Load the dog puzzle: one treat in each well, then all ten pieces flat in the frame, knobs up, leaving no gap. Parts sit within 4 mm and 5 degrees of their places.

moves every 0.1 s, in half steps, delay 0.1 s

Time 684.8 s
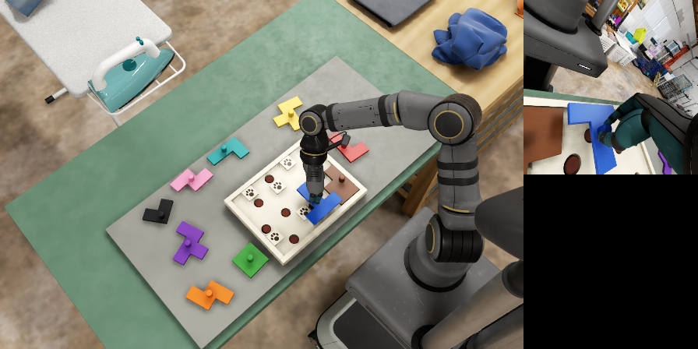C562 R526811398500600501493501400005t513527604i513550605m505538553e590728402

R500508500
hold
hold
hold
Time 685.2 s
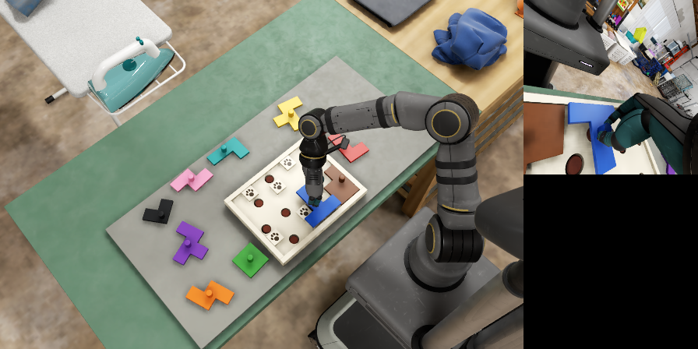C562 R526814397500600501493501400005t513527604i513550605m505538553e590729402

R499506502497500497500
R499512502493500495500
R499514502493500495500
R502514501
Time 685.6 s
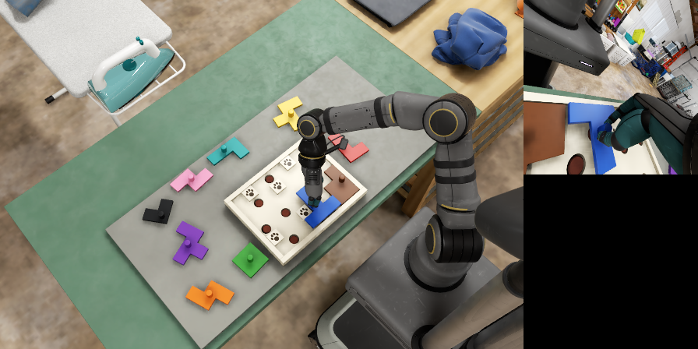C562 R526815397502600498493498400005t513527604i513550605m505538553e589730404

R502510501
hold
R500502500
hold
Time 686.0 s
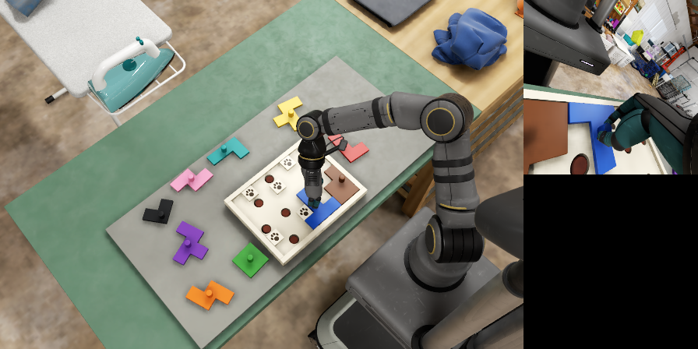C562 R526817397502600497493497400005t513527604i513550605m505538553e588732405

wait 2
R502502501
R502506501t501509498i501492498
Rt500503499i500497499
R500504500t500499500i500501500
Rt500498500
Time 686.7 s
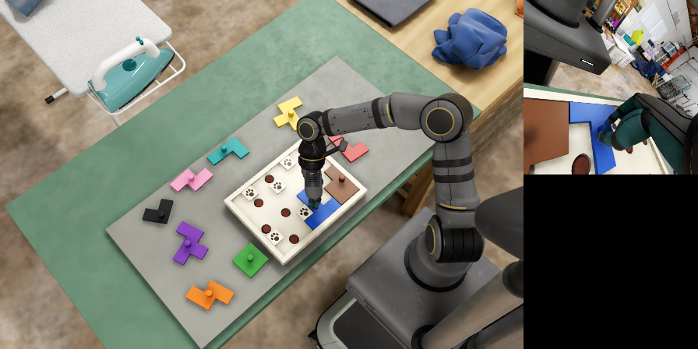C562 R526818397502600497493497400005t513527604i513551605m505538553e588732405

Rt500498500i500502500
Rt500498500i500502500
Rt500496500i500504500
Rt500497500i500504500m500500502
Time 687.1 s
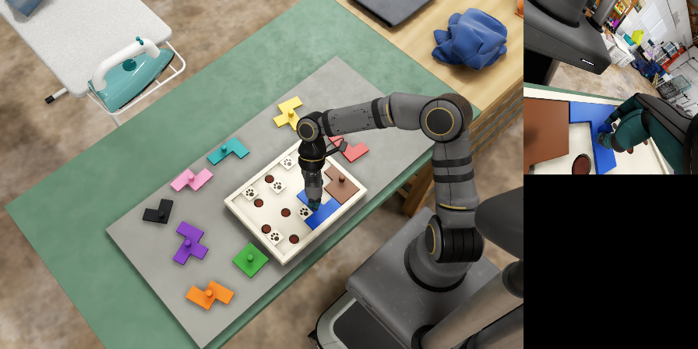C562 R526818397502600497493497400009t513524604i513553605m505538553e588732405

Ri500504500m500499506
R499496502m500498506
R499482502t500499500m500499506
R498466499m500499503
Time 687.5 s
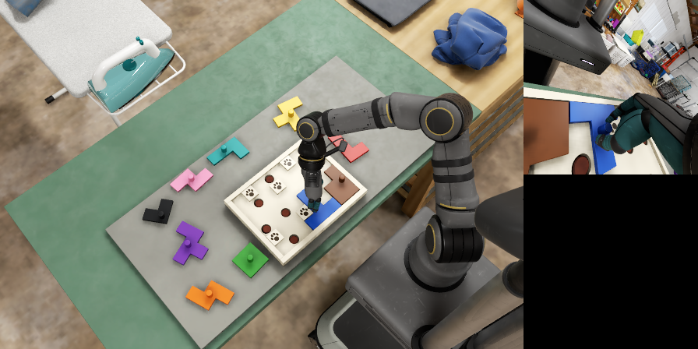C562 R526818397502600497493497400013t513521604i513558605m505536558e588732405

R486460486m500500502
R466466471500504500500m500500502
R435480445500520500500i499500500
R409492421500536500500m500501501
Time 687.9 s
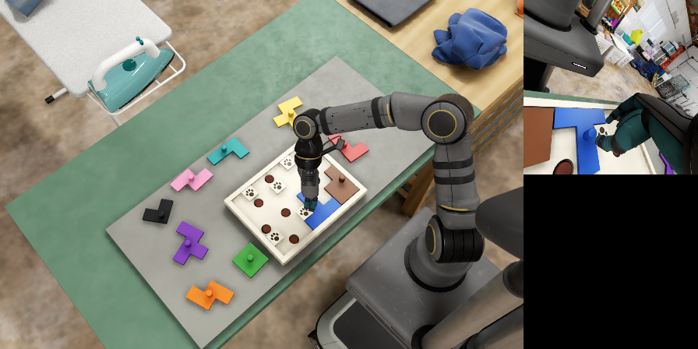C562 R522812394502600497491498400014t513521604i513558605m505536561e588730403

R392500404502548501500
R384502397501556503500
R379504393501560503500
R377506393501562503500
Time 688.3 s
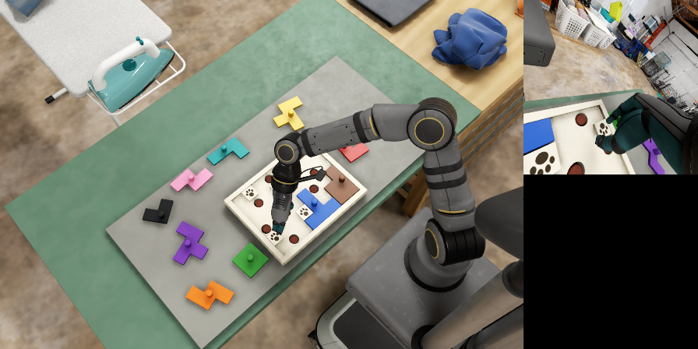C562 R503812377502600498462499407014t513521604i512558605m505537562e580729399

R377506393503562503500
R376506395503562503500
R380506396503562503500
R387506400501558503500
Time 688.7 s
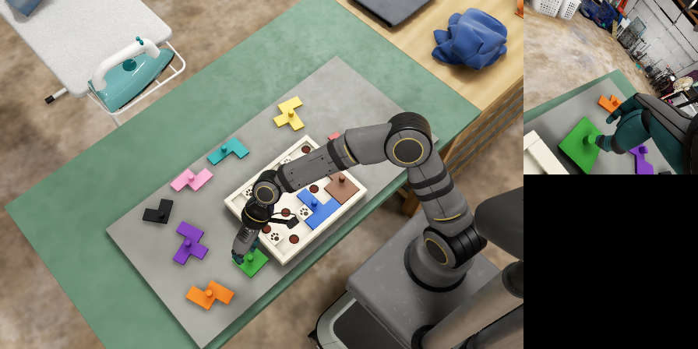C562 R481813358502600499431501428014t513521604i512558605m505537562e566728389

R400506411501546504500
R417508428501532504500
R441514450503518503500
R462518470
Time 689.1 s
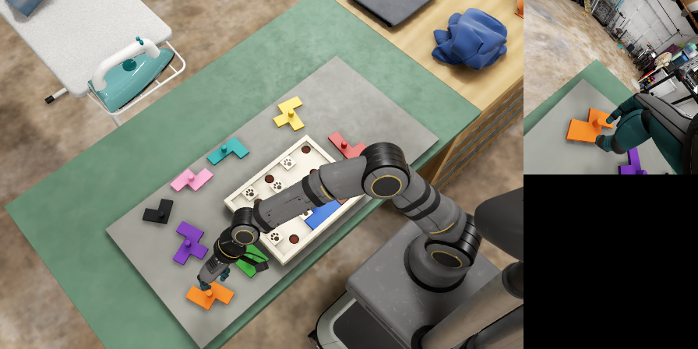C562 R464815342501600499414500449014t513521604i512558605m505537562e553730374

R482518485
R493512495499502502500
R500506500
R501504503
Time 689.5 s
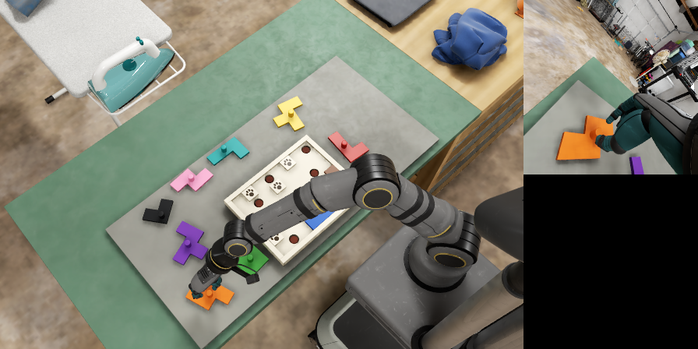C562 R460818339500600500413500451014t513521604i512558605m505537562e549733369

hold
hold
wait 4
R503496503
hold
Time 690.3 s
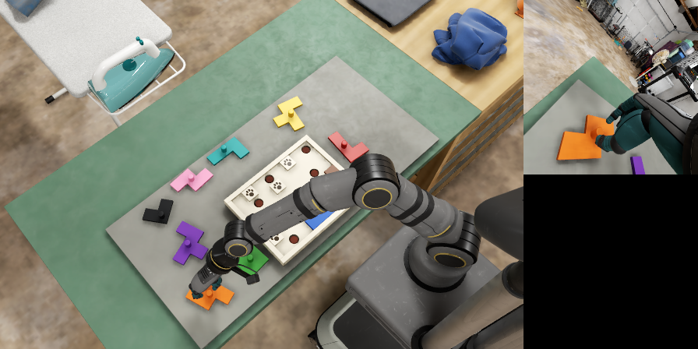C562 R460818339500600500413500451014t513521604i512558605m505537562e549733369

hold
hold
R501510503
R503520503
R503524503
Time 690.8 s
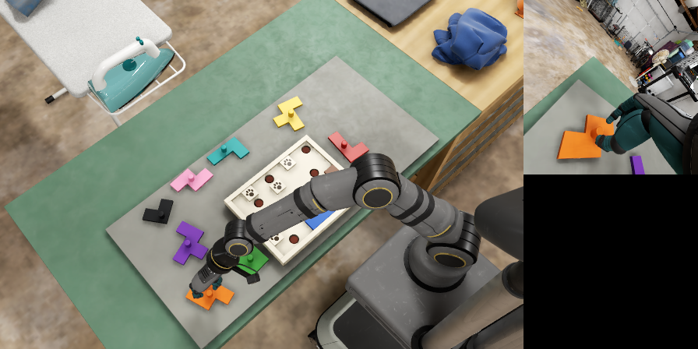C562 R460818339500600500413500451014t513521604i512558605m505537562e549733369

R501520503t500502500i500497500
R502514501t500504500i500495500
R502508501i500494500
Rt500504500i501494500
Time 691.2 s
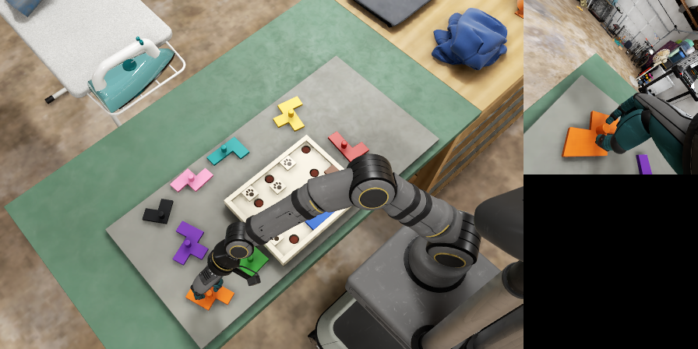C562 R460822340500600500413500451012t513522604i512556605m505537562e547735370

R501500503t500503500i501494500
Rt500503500i501494500
Rt500501500i500497499
Rt500506498i501493497m500500499
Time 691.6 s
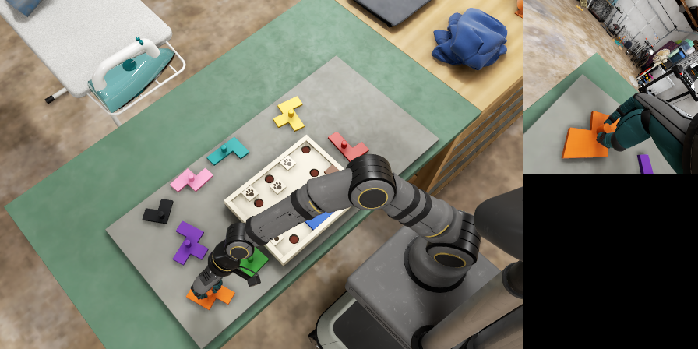C562 R461823340500600500413500451006t513525604i513551606m505537562e547735370

Rt501511496i502489495m500500497
Rt501512496
R501496503t501512496i502489496m500500497
R503482503t501512497m500500497
R506466506
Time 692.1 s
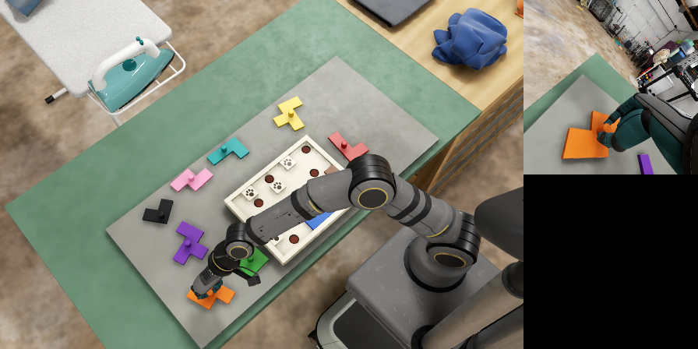C562 R461823340500600500413500451005t513526604i514549605m505537559e548735370

R515452518m500500497
R525450530500504500500
R539454546500508500500
R553464561500514500500m500500498
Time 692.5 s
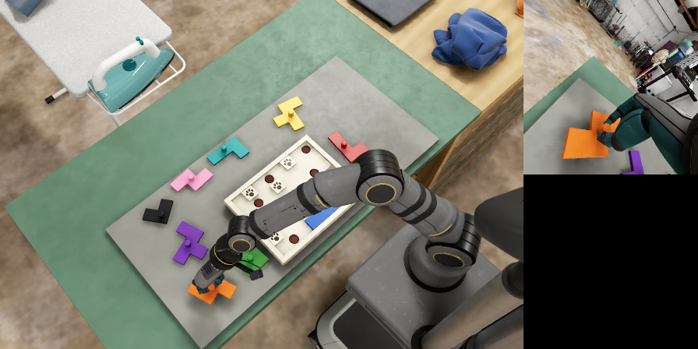C562 R463816342500600500413500451005t513526604i514549605m505537556e551731371

R567476579500518500500
R580484592499522497500
R588492604499526497500m500501499
R592494607499526497500
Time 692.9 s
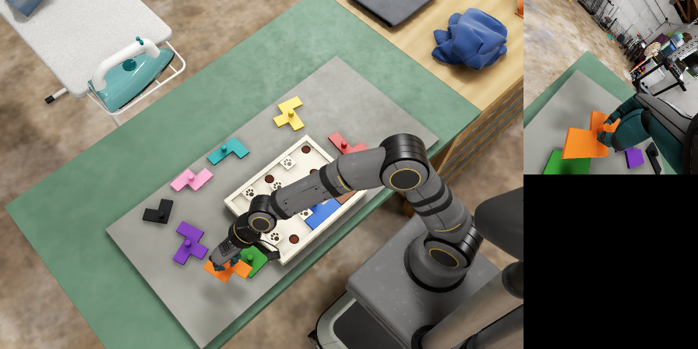C562 R473811355499600500408499461005t513526604i514549605m506537554e563723375

R590496604501526498500
R584498598501524498500
R572502585501520498500
R558506569500514500500
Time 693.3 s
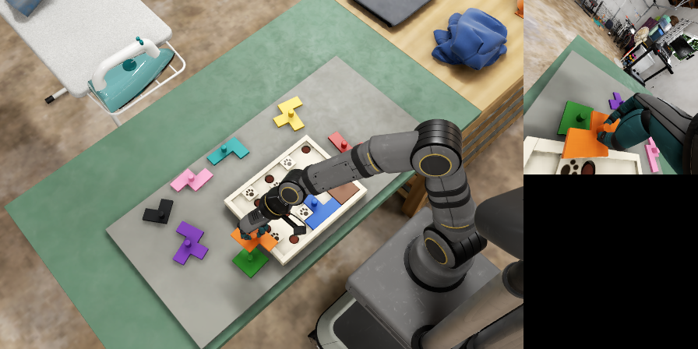C562 R489810373500600500403500476005t513526604i514549605m506538553e577717378

R542510549
R527512531
R514512515
R506512506
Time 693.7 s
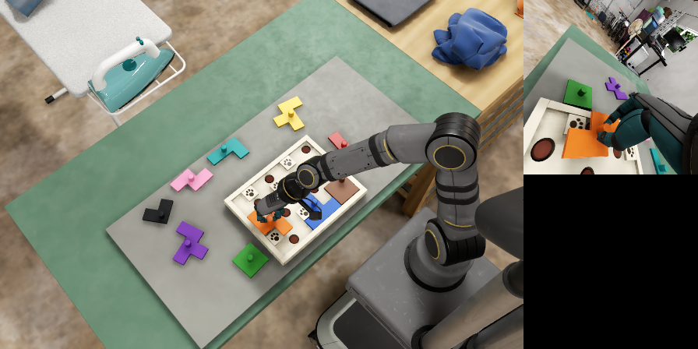C562 R498812384500600500402500482005t513526604i514549605m506538553e584716381

hold
R501504503
hold
R499500502
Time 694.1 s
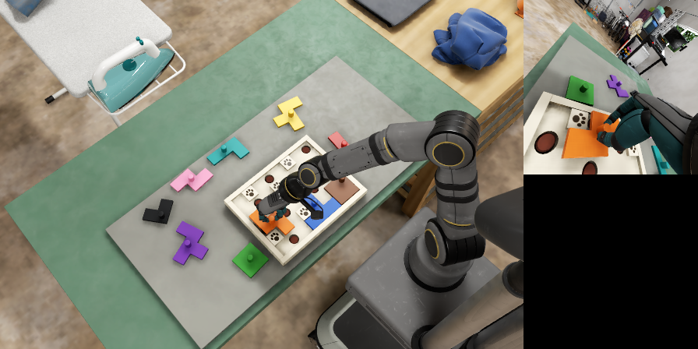C562 R498813384500600500402500482005t513526604i514549605m506538553e584717383

hold
hold
Rt502512496
hold
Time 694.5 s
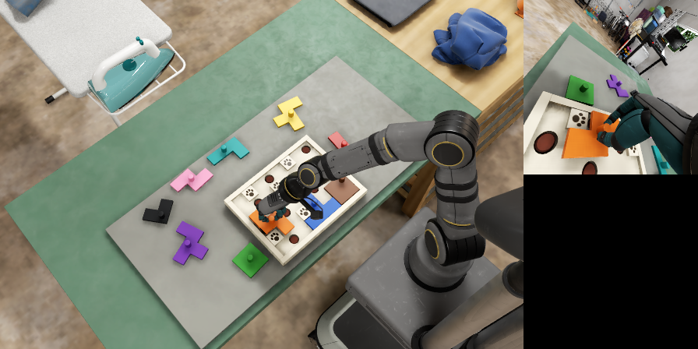C562 R498813384500600500402500482005t513526604i514549605m506538553e583717383

R499504502500502500500
R499510502501504498500
R499514502
R500514500
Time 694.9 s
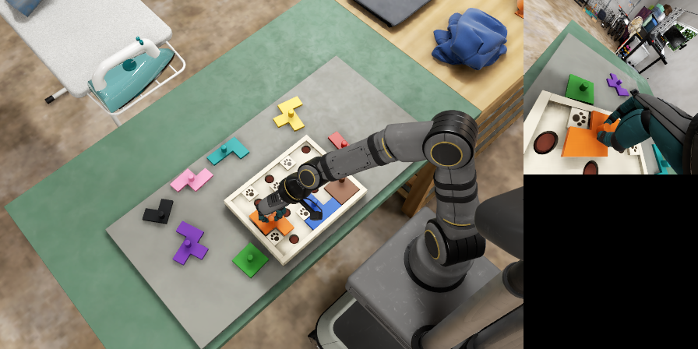C562 R498815384500600500401501483005t514526604i514550605m506538553e583717383

R500510500
R500506500
hold
hold
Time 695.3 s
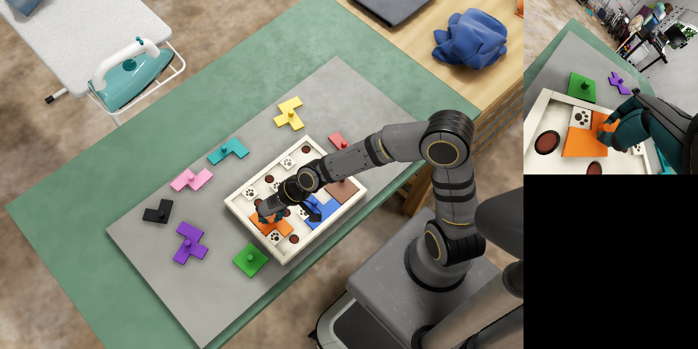C562 R498817384501600501401501484005t514526604i514550605m506538553e581718383

hold
R500502500499496502500
R500504500499494502500t501509498i501492498
R500506500500494500500t500503499i500497499
R500504500t500499500i500500499
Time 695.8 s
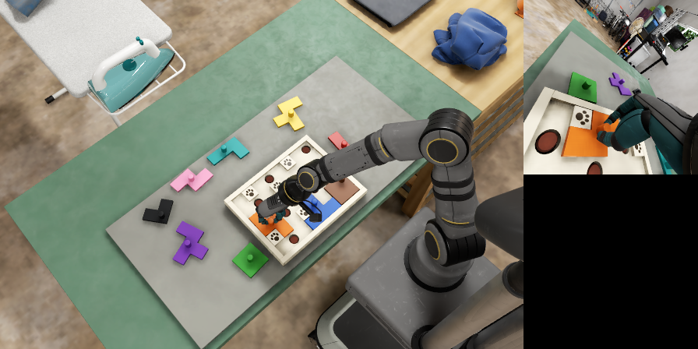C562 R498817384500600500402500482005t514526604i514550606m506538553e582718385

Rt500499500i500501500
Rt500498500i500502500
Rt500498500i500502500
Rt500495500i500506500m500500501
Rt500497500m500501503
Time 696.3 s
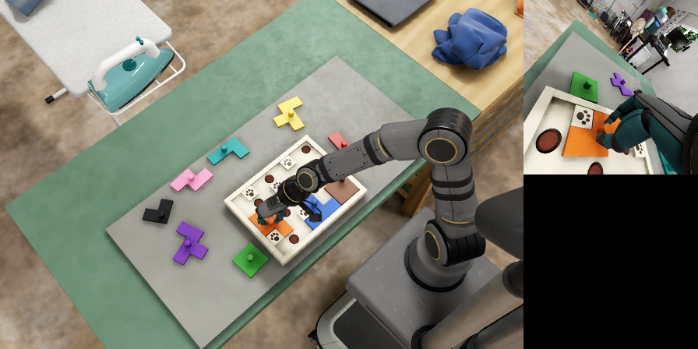C562 R498818384501600501402501481010t513523604i514553605m506538553e581719385

Rm500500505
R500496500i499502500m500500505
R500482500m500499504
R497466501m500499504
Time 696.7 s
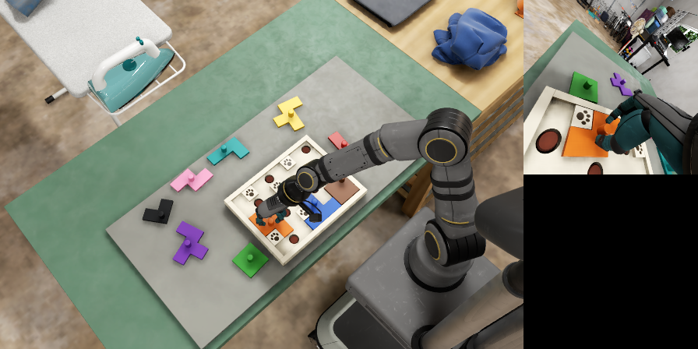C562 R498817384501600501402501481015t513521604i513558605m506538558e581719385

R484458498500502500500
R462462493500506500500
R424478486498520499500m500500501
R393492479498534499500e419514459
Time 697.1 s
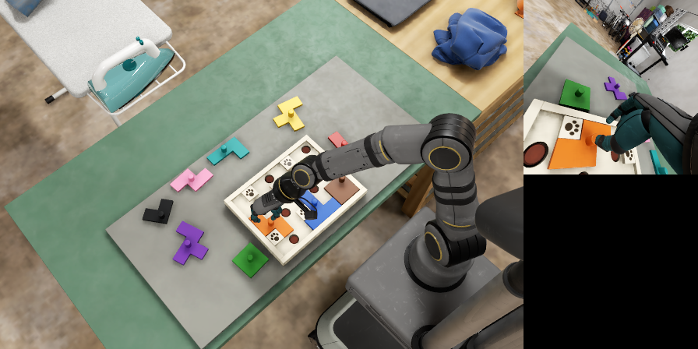C562 R494811383501600501401501483015t513521604i513558605m506537562e581717381

R374504472499544502500e399526445
R366508470501550503500e393536430
R364510471501552503500
R364512471501552503500
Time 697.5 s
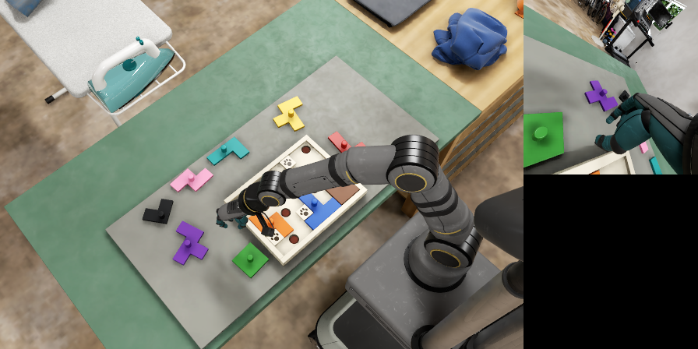C562 R471812378501600499401502510015t513521604i513558605m506537562e565721372

R376514473503546503500
R394516477503538503500
R421518483503524503500
R448520490
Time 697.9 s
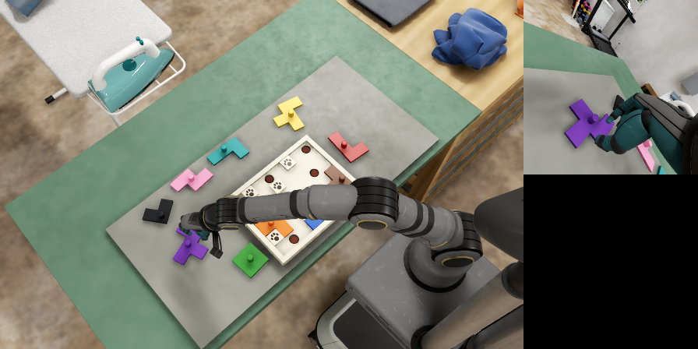C562 R450814373501600499407501536015t513521604i513558605m506537562e547733358

R474518495
R490514499
R497510501500502500500
hold
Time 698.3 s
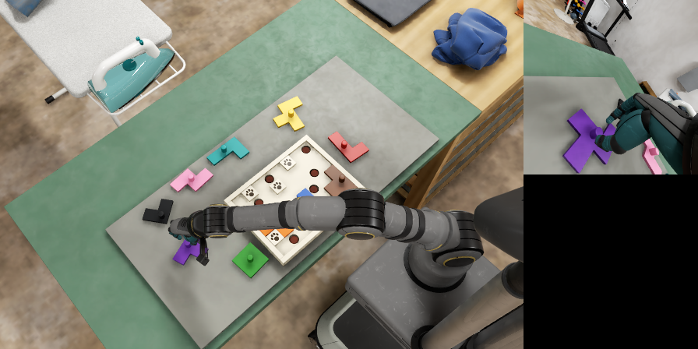C562 R445817372500600500408500539015t513521604i513558605m506537562e542740356

hold
R502500501
hold
hold
R501498503
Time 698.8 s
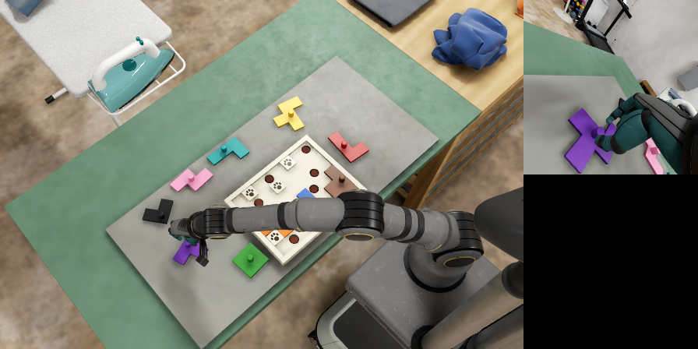C562 R445818372500600500408500540015t513521604i513558605m506537562e542740355

hold
R501506503
R502518501
R502524501
R501522503i500499500
R501516503t500504500i500495500
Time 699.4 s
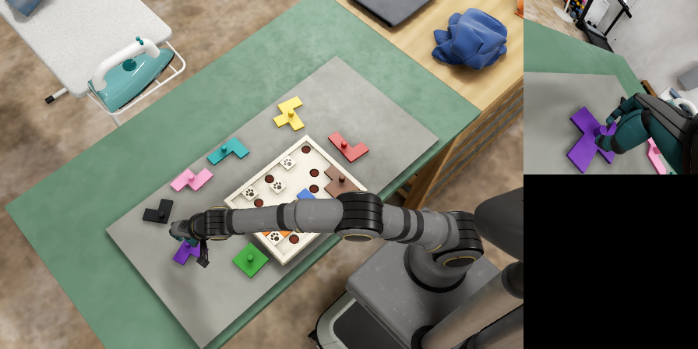C562 R445821372500600500408500540015t513521604i513558605m506537562e541741355

R501512503
Ri500495500
Rt499503500i500495500
Rt500503500i501495500
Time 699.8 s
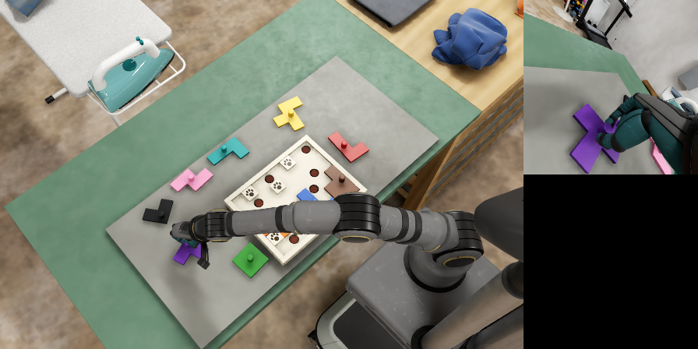C562 R445823372500600500408501540009t513524604i513554605m506537562e540743355

Rt500503500i501494500
Rt500501500i500496499
Rt500506498i501493497m500500499
Rt501511496i502489495m500500497
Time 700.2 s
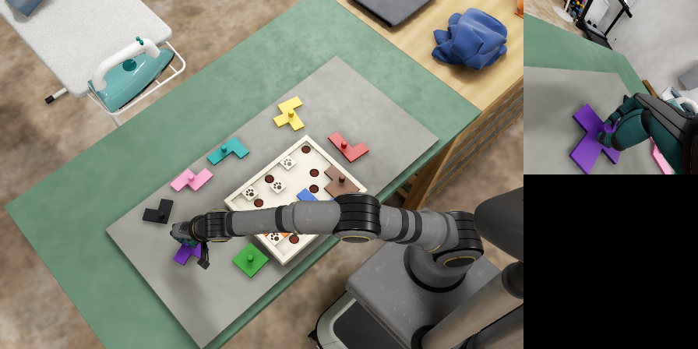C562 R445823372500600500408500540006t513525605i513550606m506537562e540743355

Rt501512496i502489496
R503484503t501512496m500500497
R505464504t501512497m500500497
R520442509499496502500
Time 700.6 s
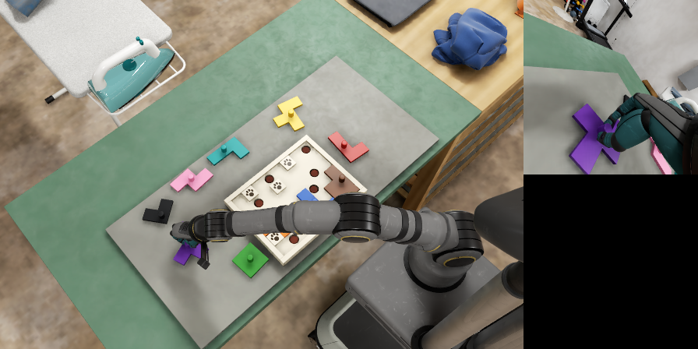C562 R445823372500600500408501540005t513526604i513549605m506537559e541742355

R536430517500492500500t501511497i502488496m500500497
R562430528500480500500
R583444540498466499500
R607462551498452499500m500500498
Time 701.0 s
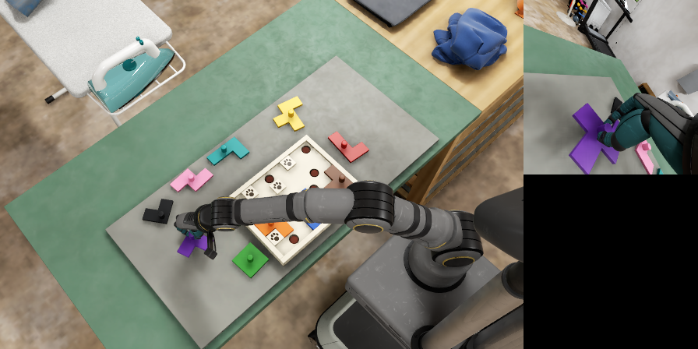C562 R450812375500600500406500535005t513526604i514550605m506537556e547733358

R624474557501442498500e603440598
R635480561501436498500e608454591
R640484565501432498500e608466579
R642486565498430499500e603478564
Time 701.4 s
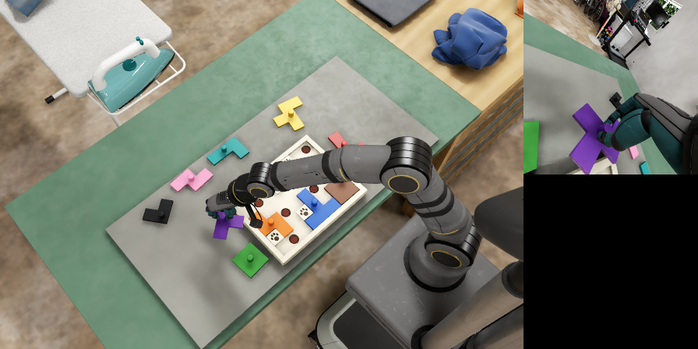C562 R471806384501600500400501503005t513526604i514549605m506537554e565721374

R642484565497430501500
R642484565497430501500
R642486565498430499500
R637492563498434499500
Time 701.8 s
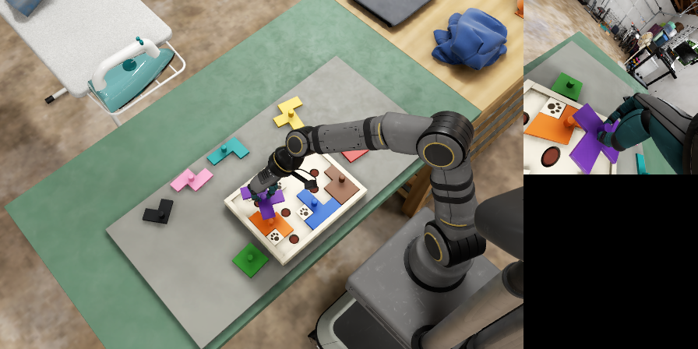C562 R497804396500600501408501461005t513526604i514549605m506537554e582718383

R630500559498440499500
R608516549498456499500
R584536538499474497500
R553546525499488497500
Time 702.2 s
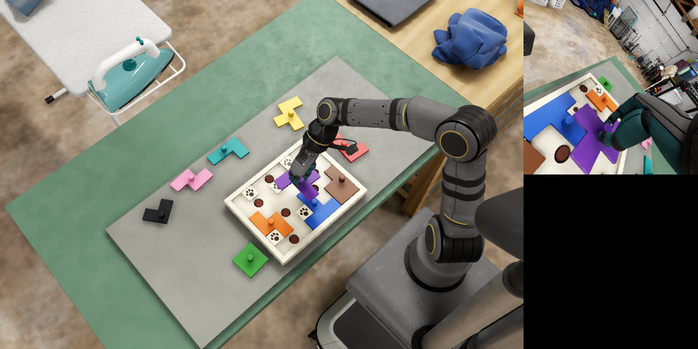C562 R519804407499600501428500431005t513526604i514549605m506537554e591718387

R527546514
R511534506
R504520501
R502510501
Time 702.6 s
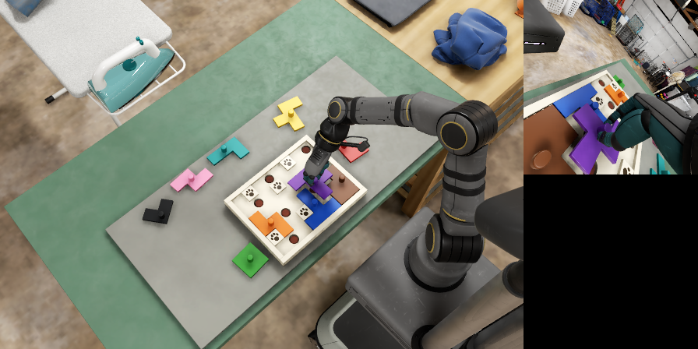C562 R526812410500600500431500427005t513526604i514549605m506537554e592720391

R502506501
Rt502511497m500501499
hold
hold
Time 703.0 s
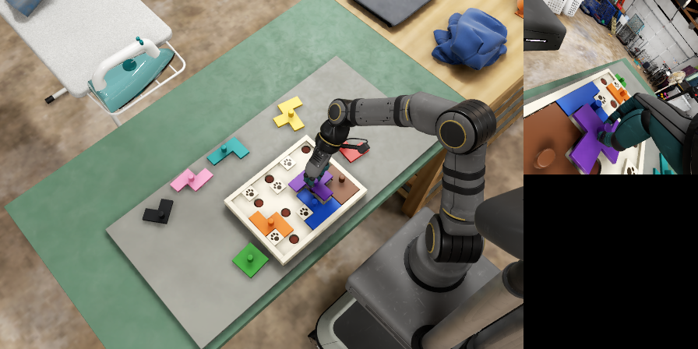C562 R527813410500600500431501427005t513526604i514549605m506538553e592721392

hold
hold
R497500501
R498500499
hold
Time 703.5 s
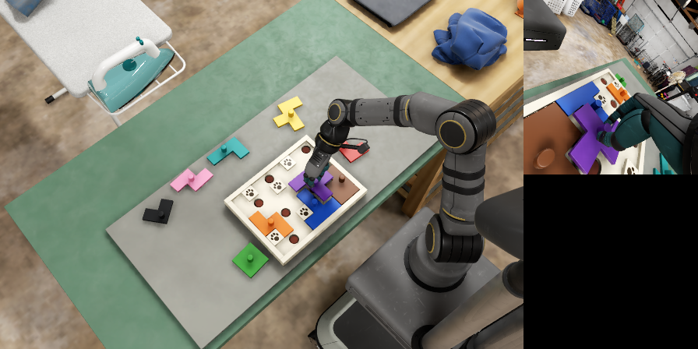C562 R526814410500600500431501427005t514526604i514549605m506538553e592721392

hold
hold
R500506500501498504500
R500512500503496510500
R500516500503496510500
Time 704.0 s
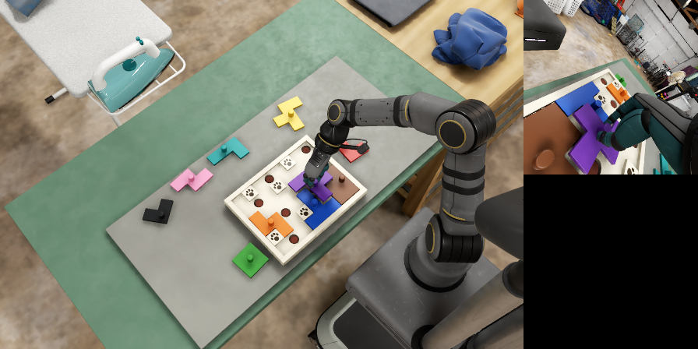C562 R526814410500600500432500427005t514526604i514549605m506538553e592721392

R500514500
R500510500
R500506500
hold
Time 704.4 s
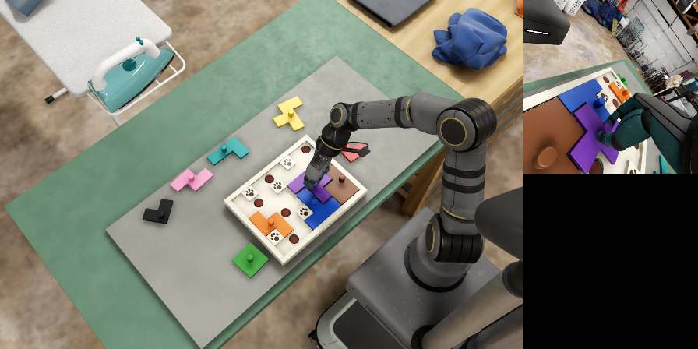C562 R526817410496600502433498426005t514526604i514549605m506538553e593722394

hold
R502500501
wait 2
R500502500
R500504500500498500500t501509497i501492497
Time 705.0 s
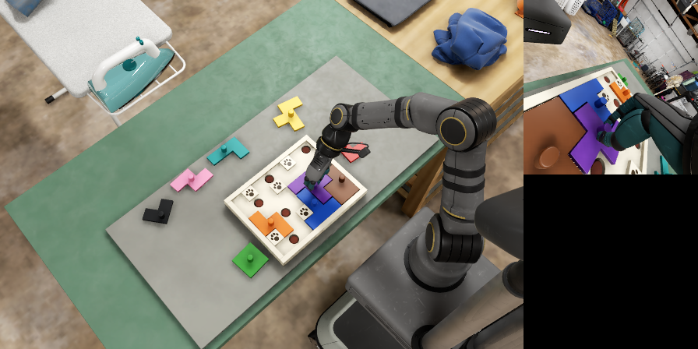C562 R526817410496600502433498426005t514526604i514549605m506538553e593722394

R500506500t500503499i500497499
R500504500t500499500i500501500
Rt500499500i500501500
Rt500498500i500502500
Rt500498500i500502500
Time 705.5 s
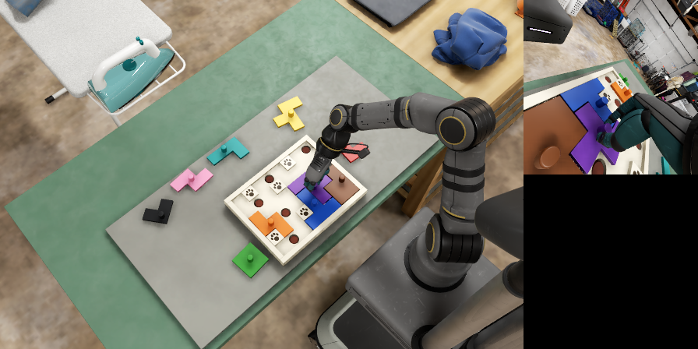C562 R526818409496600502434498425008t513524604i513551606m506538553e593722395

Rt500495500i500506500m500500501
Ri500506500m500501503
Rt500498500m500498506
R502498501i499502500m500498506
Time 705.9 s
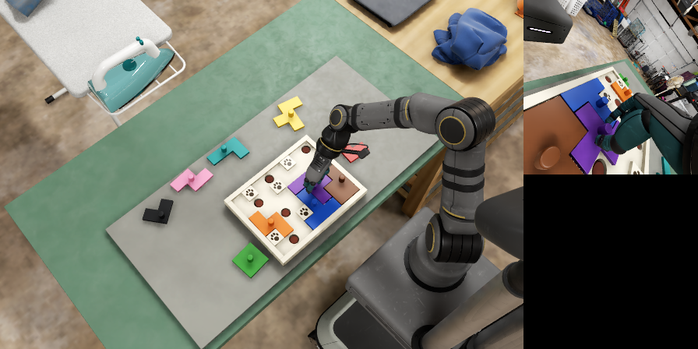C562 R526818409496600502434498425015t513520604i513557605m506538555e593723395

R502484501m499499506
R503470503
R509462516500506500500
R519466530500514500500t499500500m500500501
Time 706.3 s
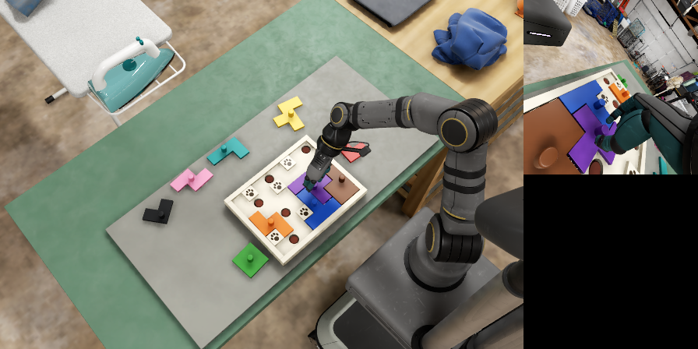C562 R527815410496600502433498425015t513520604i513558606m505537561e593721393

R530476547498536499500
R537486558498558499500
R541496565499572497500
R542502566497578497500
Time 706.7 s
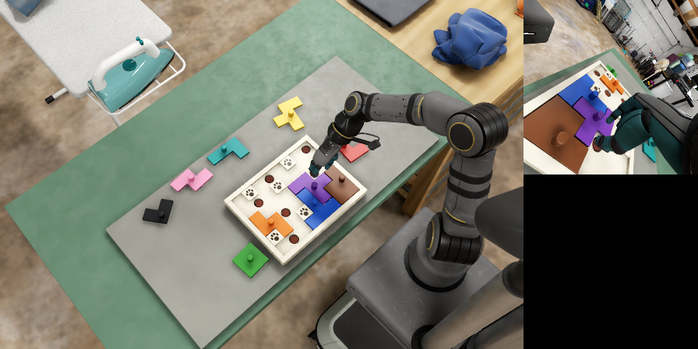C562 R532811418496600502417498444015t512520604i513558606m505537562e596719389

R544506569497578497500
R544508569498580499500
R544510569498580499500
R542510566498578499500
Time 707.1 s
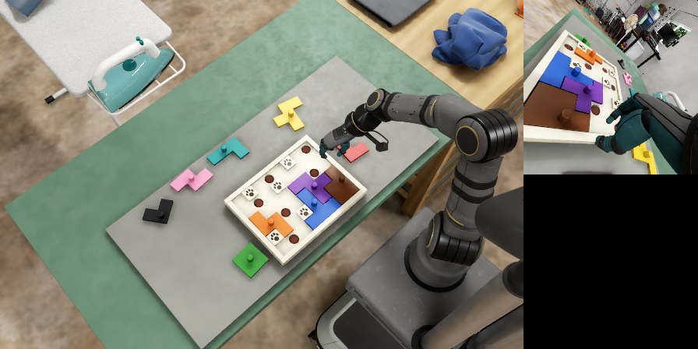C562 R540812430499600501400499491015t512520604i513558606m505537562e599716384

R541512563498572499500
R539516558498564499500
R530520547500542500500
R520520533500522500500
